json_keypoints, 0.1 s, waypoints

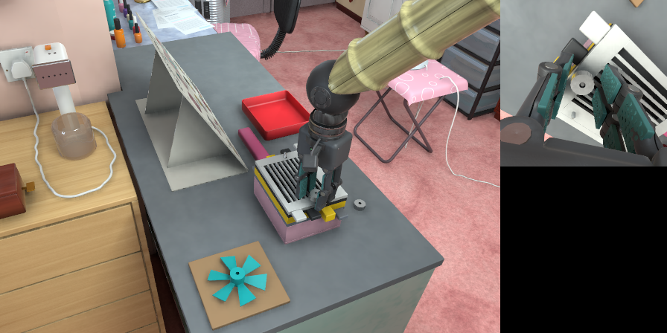R 659 -135 120, 0 0 -100, 100 2 0, 35. Base. Camera 331 394 705, 52 -55 -65, -71 -70 2
{"arm": {"points": [659.2, -135.3, 240.4, 631.8, -135.2, 120.3, 686.8, -134.3, 120.4]}, "base": [0.0, 0.0, 0.000]}

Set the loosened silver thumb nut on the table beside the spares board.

{"arm": {"points": [659.7, -135.5, 239.5, 649.8, -135.2, 119.4, 669.8, -134.8, 119.5]}, "base": [0.5, 0.0, 0.000]}
